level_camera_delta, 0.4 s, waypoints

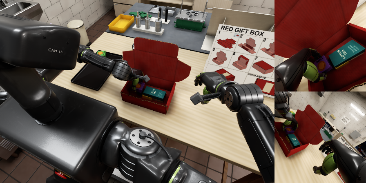R 215 485 386, 0 97 26, -7 -26 96, 61, tips 15 9 124, 21 85 125, 4 85 125, -13 85 121, -28 87 109. L -35 640 567, -1 100 0, -40 0 -92, 51, tips 15 -17 124, 23 -84 125, 7 -82 125, -10 -43 56, -22 -42 51. Base. Camera 1549, -4 77 64, 100 5 0

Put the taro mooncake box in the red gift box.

R500500501500500500501t500500500i500500500m500501500r500500500l501499500 L500536499500500500485t500483497i500505500m500512497r501501500l501501500 B500500500
